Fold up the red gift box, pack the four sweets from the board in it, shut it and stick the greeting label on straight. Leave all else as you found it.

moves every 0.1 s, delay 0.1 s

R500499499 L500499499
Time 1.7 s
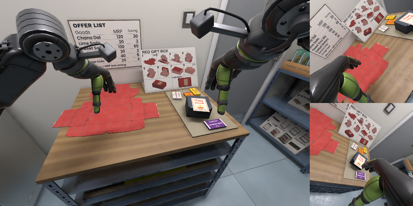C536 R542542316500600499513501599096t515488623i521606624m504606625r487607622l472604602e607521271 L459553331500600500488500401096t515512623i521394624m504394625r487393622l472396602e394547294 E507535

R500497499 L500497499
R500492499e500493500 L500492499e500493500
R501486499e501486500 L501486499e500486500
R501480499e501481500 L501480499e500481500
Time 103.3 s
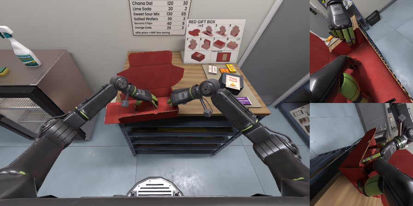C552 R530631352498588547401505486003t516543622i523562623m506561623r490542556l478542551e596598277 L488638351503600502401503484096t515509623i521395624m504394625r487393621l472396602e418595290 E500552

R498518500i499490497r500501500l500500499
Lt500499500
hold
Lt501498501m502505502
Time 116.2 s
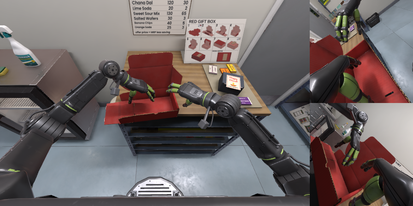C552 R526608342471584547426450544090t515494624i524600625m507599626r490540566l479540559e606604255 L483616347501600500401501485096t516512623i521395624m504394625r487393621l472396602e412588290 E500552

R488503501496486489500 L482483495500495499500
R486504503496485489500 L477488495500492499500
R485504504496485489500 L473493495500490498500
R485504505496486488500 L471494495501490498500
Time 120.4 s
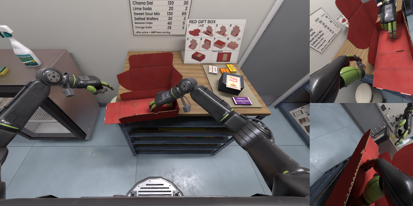C552 R510639349497598519400498491091t515493624i524600625m507599626r490540566l479540559e583596289 L430614355510599509427513433000t534420594i529388621m505460566r489463563l478464559e384583267 E500552

Ri500498501 L501504507t499502501i500501500r501500498l500498497
R502512498 L500512521500502500500r500500499l500500499
R502513499t500505501 L501517529500503500500
R502514499i501498501 L505519528500503501500
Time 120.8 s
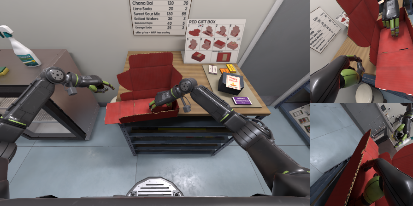C552 R510639349496598520400498491091t515493624i523600625m507599626r490540566l479540559e583596289 L430618361511599508426514434000t533422595i529390621m505460564r490463559l478462555e387585270 E500552

Rt500506502 L513518520500503501500
Rt500506502 L524516509500504500500
R503515499 L525513495501503500500
Rt500504501i501500500 L517510480
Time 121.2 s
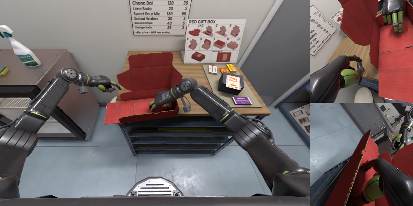C552 R510639349496598519400498491091t515493625i524599626m507599626r490540566l479540559e583596289 L437626368511599508422513438000t532422595i529390621m505460564r490463559l478463555e396587279 E500552

Rt500506501i500498500m500498500r500500499l500500499 L510507470
Rt500510502i500496501m500495500r500500497l500500497 L510506467501499499500
Rt500513502i500494501m500494500l501500497 L515507468501497498500
Rt500512502r500500497 L522508472501495498500
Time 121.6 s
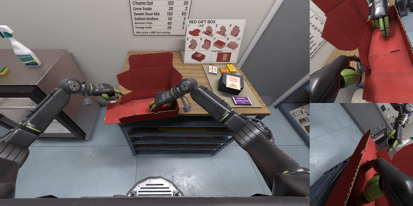C552 R510639349496598520400498491089t515494625i523600626m507596626r490540564l478540558e583596289 L442629355511599510423515437000t532422595i528390621m505460564r490463559l478463555e391591270 E500552

Rt500509501i500495501m499500500r500500497l501501498 L528506478501492499500
Rt501507501i500496501m500502500l500500498 L533504484500489499500i501501501
Rt501506501i500497501m500503500r500500497l500500498 L536502490500486500500
Rt501505501m500503500r500501498l500500499 L536501497499484500500
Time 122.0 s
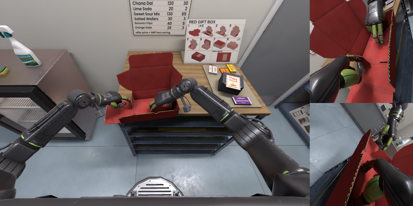C552 R510639349496598520400498491089t514493624i523600625m506595626r490540561l479540555e583596289 L455632346511599512434517427000t532422595i528391622m505460564r490463559l478463555e390595262 E500552

Rt501504501i501498500r500502500 L534500504498483501500
R502515499499500499500t501503501m500502500r500501501l500500501 L530498512497483502500i501499499
Ri501499500r500500502l500500502 L525498518496485503500
Rt501503501r500500502l500499502 L519499521496488503500i501497499
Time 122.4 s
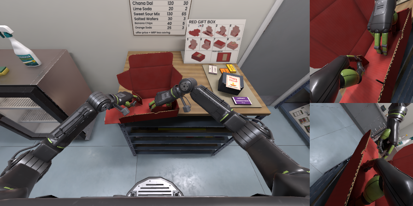C552 R510639349496598520400498491091t514493624i523599625m506598626r490541561l478540555e583596289 L468631348506599511454513412000t532422595i529392622m505460564r490463559l478463555e402604266 E500552

Rm500501500r500500502l501499502 L513499517497492502500i501497499
Rr500500502 L506499508498497501500
Rt501504501i501499501m500499500 L495497496500502500500i500498499
Rt501506501i501498501r500500499l500501500 L483493483503509498500
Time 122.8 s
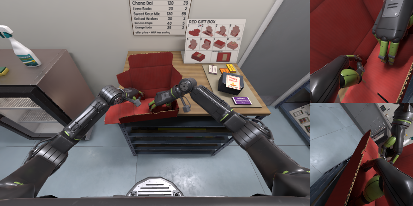C552 R510639349496598519400498491091t514493624i523599625m506599626r490541563l479539557e582596289 L472631353503600507462508408000t532422595i530390621m505460564r490463559l478463555e412606274 E500552

Rt501507501i500497501m500498500r500500498l500501499 L475488479504513498500
Rt501508501m500498500r500500497l500501498 L472483484504513498500
Rm500499500r500500497l500500498 L472480492503513498500i499500500
Rt501506501r500501498l500500498 L472477496501513498500i499501500
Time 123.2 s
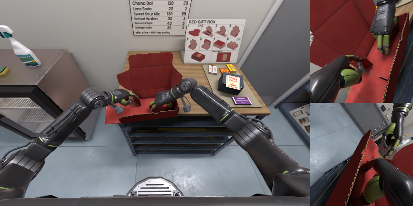C552 R510639349496598519400498491090t514493624i523600626m506596626r490541561l479540556e583596289 L462625346507599513447515417000t532422595i529389621m505460564r490463559l478463555e399601266 E500552

Rt501505501i501498500m500501500l500500499 L475480489501513498500
Rt501504501m500502500r500500501l500500501 L480489474501515498500
Rt501504501i501499500r500500502 L485495461501517498500
Rt501503501r500499503l501500502 L488498455500518498500
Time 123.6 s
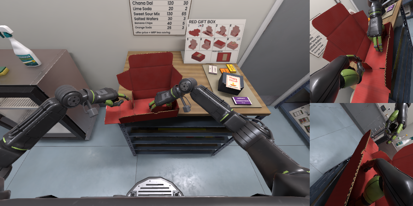C552 R510639349496598519400498491091t514493624i523599625m506598626r490541560l478540555e583596289 L452618337513598513430518431000t532422595i528390621m505460564r490463559l478463555e385591259 E500552

L490502455500518499500
Rm500501500l500500502 L491506460500517499500
Ri501500500r500500501 L493515473500515499500
Rr500500501 L495526489500511499500
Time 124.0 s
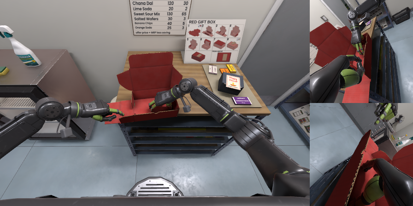C552 R510639349496598520400498491091t514492624i523599625m506599626r490540563l479540557e583596289 L448619318517598510415520452000t532422595i528390621m505460564r490463559l478463555e375579245 E500552

Rt501503501 L496530505499508500500
Rr500500501l501499501 L496525516498508501500
L495515525498509503500
Rt501504501m500499500 L495506533499510504500
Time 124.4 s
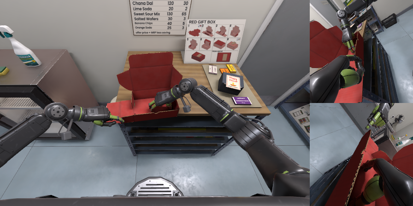C552 R510639349496598519400498491091t514492624i523599625m506599626r491540564l479539558e583596289 L446631321518598507409519464000t532422595i528390621m505460564r490463559l478463555e377584246 E500552

Rt501505501i501499501r499500499l500500499 L500502537499510504500i500501501
Rt501506501l500501498 L508501536499510504500
Rr500501498 L516499534499510503500i499500500
Ri501498500m500499500r500501498l500500498 L523498531499510502500
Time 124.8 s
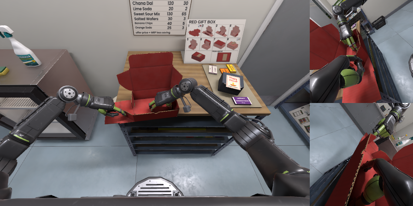C552 R510639349496598519400498491091t514493624i523599626m506598626r490540563l479540557e583596289 L447632336514599503403514479000t532422595i529392622m505460564r490463559l478463555e387591262 E500552

Rl500500499 L529498523500508503500
L534497512500505505500i499498500
Rt501504501i501499500m500501500 L535497501500502506500
Rr500500501 L533497491500500506500i500497499
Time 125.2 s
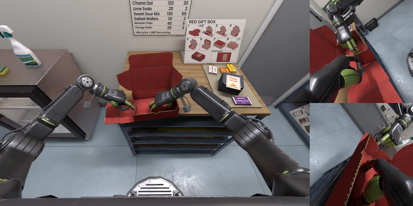C552 R510639349496598519400498491091t514493624i523599625m506597626r490541562l478540556e583596289 L459631343509600500401509490000t532422595i528392622m505460564r490463559l478463555e399592277 E500552

Rl501500501 L524498489500499504500
Rt501503501 L510498494
Rr500500501l500500501 L502499499499500500500i501498499
Rr500499501
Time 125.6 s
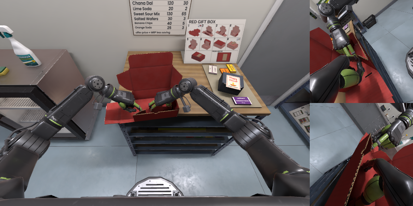C552 R510639349496598519400498491091t514493624i523599625m506598626r490541563l479540557e583596289 L467630340504600500401504489000t532422595i528390621m505460564r490463559l478463555e401593279 E500552

Rm500501500r500499501l500500501
Rr500500501 L504500496500500501500i501499500
Rr500500501 L511499488500500503500
L511499486500500504500
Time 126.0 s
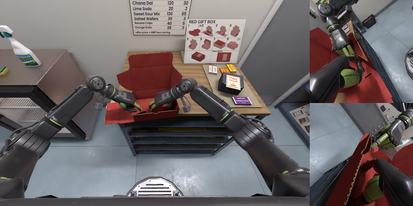C552 R510639349496598519400498491092t514492624i523599625m506599626r490540564l479540558e583596289 L468630339502600500401502489000t532422595i528389621m505460564r490463559l478463555e402593279 E500552

Rt501504501m500499500 L506499493
Rr500500499 L495498503500498498500i502499499
L483495513500493494500
Rl500500499 L474489514501489491500i502500499e482494486
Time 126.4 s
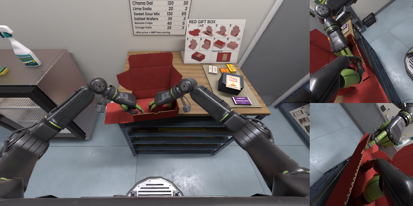C552 R510639349496598519400498491091t514493624i523599625m506598626r490540564l479540558e583596289 L468629337502600500401502486000t532422595i529389621m505460564r490463559l478463555e401594278 E500552

L472484507502488491500i501501500
L472481500503488492500i499501501
Rt501503501m500501500l501500501 L473482495503488492500
Rr500500501 L477489490504487492500
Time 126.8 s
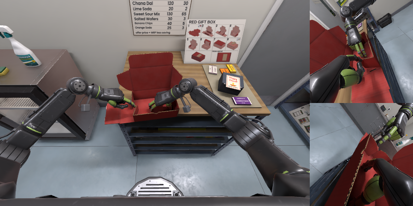C552 R510639349496598519400498491091t514493624i523599625m506598626r490540563l478540557e583596289 L457622340515599505406516468000t532422595i530389621m505460564r490463559l478463555e392591270 E500552

L483501484505487492500
Rt501505501m500499500 L487510479507487492500
Rt501508501i501497501m500498500r500501498l500500498 L489513477507486492500
Rm500497500r500500497 L490514476507486493500
